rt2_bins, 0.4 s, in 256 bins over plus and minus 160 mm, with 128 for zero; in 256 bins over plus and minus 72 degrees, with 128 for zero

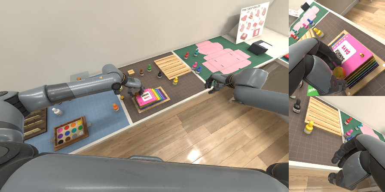R 521 -335 153, 0 1 -100, 100 7 0, 21, tips 17 28 123, 25 66 125, 6 66 124, -13 40 67. L 510 81 83, 0 -2 -100, -39 92 -2, 33, tips 17 -22 123, 26 -72 125, 6 -71 125, -13 -41 66. Base. Head 4 56. Camera 121 5 640, 56 4 -83, 7 -100 0

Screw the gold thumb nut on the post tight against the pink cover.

0 128 128 128 128 128 128 198 128 128 128 128 128 128 128 128 128 128 128 128 128 126 128 128 127 200 166 128 128 128 128 128 128 128 128 128 128 128 128 128 128 128 128 128
